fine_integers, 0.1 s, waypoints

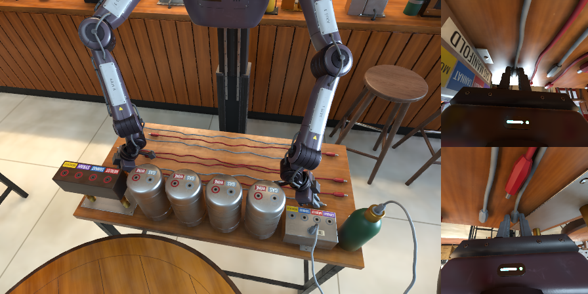R 511 -374 16, 30 -49 -82, 85 52 0, 20. L 498 395 16, 4 57 -82, -100 6 0, 15. Base. Camera 966 160 859, -61 -14 -78, -19 98 -3
51098,-37420,1628,12641,22512,-3938,1955,49831,39518,1556,-18043,19244,5710,1547,0,0,0

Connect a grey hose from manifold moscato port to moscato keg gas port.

50737,-36847,1636,12609,22525,-3963,956,49715,39512,1530,-18055,19268,5730,39,32,90,6
